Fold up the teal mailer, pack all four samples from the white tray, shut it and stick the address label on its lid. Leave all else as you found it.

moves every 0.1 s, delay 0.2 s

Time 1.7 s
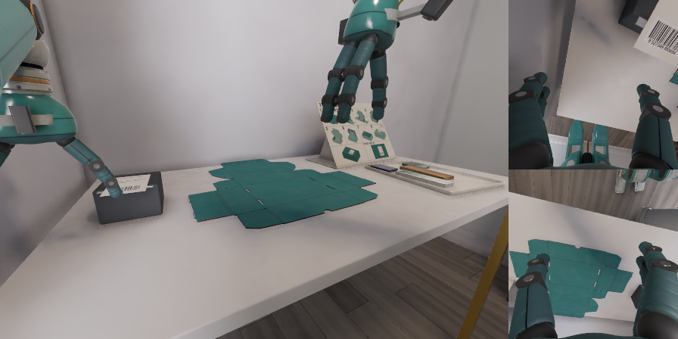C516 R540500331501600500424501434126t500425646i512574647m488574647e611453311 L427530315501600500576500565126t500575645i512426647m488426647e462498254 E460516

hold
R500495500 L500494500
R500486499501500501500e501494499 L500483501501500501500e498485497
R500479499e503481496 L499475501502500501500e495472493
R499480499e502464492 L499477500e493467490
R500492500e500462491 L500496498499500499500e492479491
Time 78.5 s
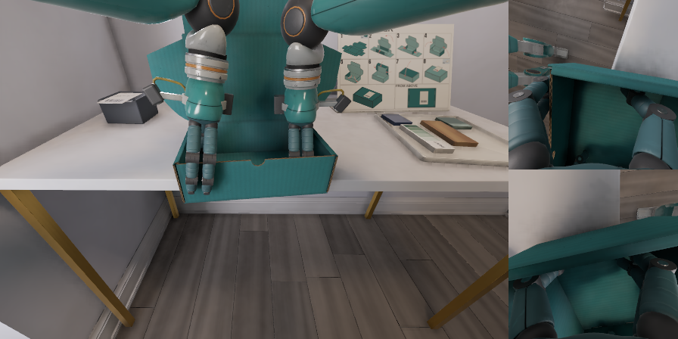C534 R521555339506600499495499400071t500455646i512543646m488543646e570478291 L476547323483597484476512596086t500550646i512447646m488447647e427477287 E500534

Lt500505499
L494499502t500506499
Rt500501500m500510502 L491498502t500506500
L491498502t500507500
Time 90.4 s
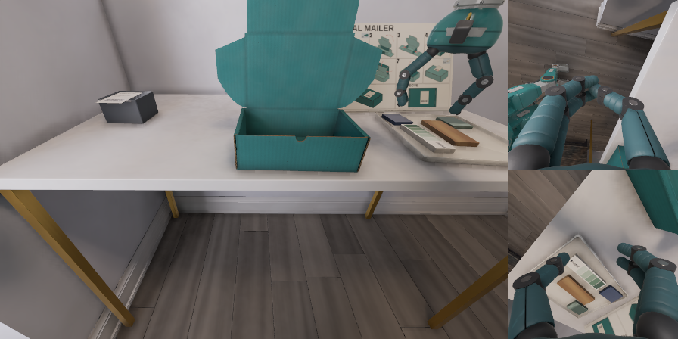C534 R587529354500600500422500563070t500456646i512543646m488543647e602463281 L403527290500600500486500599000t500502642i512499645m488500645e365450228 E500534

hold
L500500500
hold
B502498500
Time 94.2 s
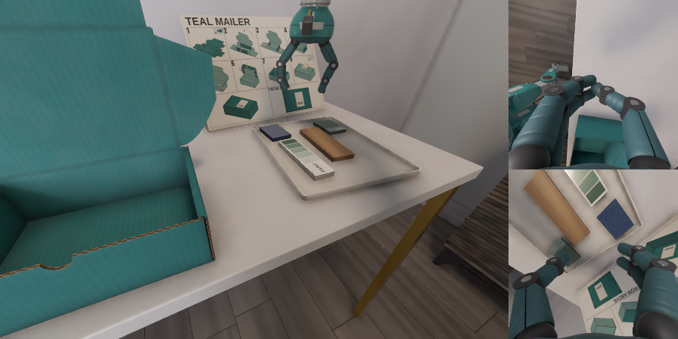C535 R521528379500600500402500521070t500456646i512543646m488543647e566462321 L385526239500600500443500582000t500505644i512496646m488497646e379450167 E473535

hold
Lm500501499
hold
hold
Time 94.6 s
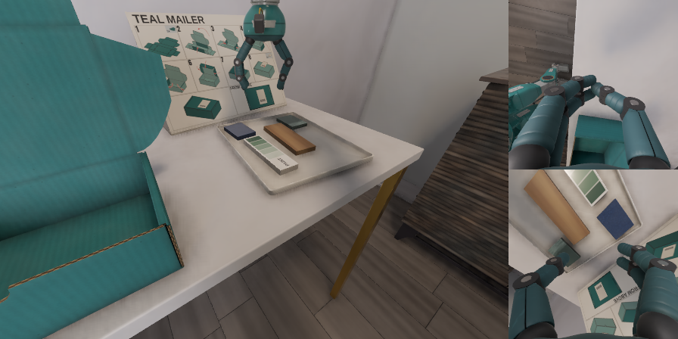C535 R503528381500600500400500509070t500456646i512543646m488543647e555462328 L384526226500600500434500575000t500505644i512496646m488497646e387450153 E467536

hold
R507497493500494500500t500502500i500498500m500499500
R514495486500488500500t500507500i500495500m500495500
R517499484500485500500t500503500i500497500m500497500
R516506484500484500500t500499500i500500501m500499500
R515510484500484500500t500497500i500502500m500501500
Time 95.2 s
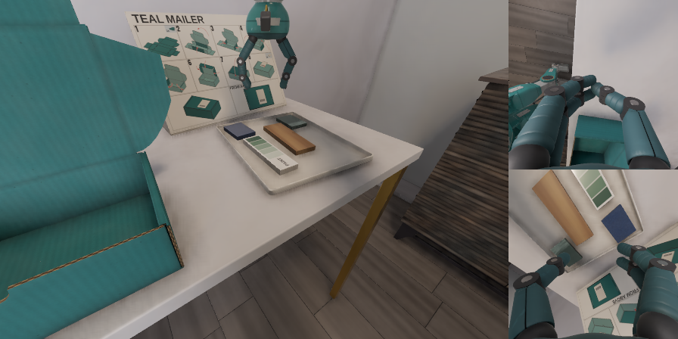C535 R506527378500600500400500501067t500458646i512541646m488542647e561461328 L384526226500600500434500575000t500505644i512496646m488497646e387450153 E467536

R516512485500483500500
R515513486500483500500
R514514486500484500500
R513519486500485500500
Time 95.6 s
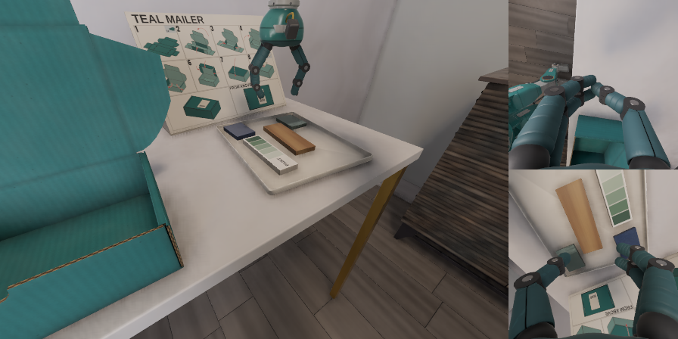C535 R513530371500600500403500476066t500458646i512541647m488541647e573461327 L384526226500600500434500575000t500505644i512496646m488497646e387450153 E467536

R512523488500487500500
R507516493
R503505498499498500500
R500500500
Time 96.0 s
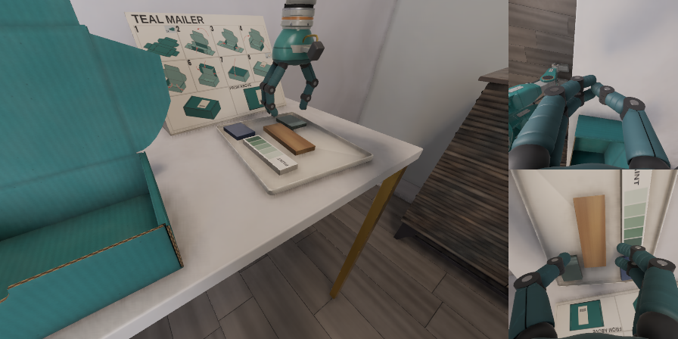C535 R519539365500600501411500454067t500457646i512542646m488541647e580463326 L384526226500600500434500575000t500505644i512496646m488497646e387450153 E467536

R500500500500500500500
hold
R500500500
R499503500e498498501
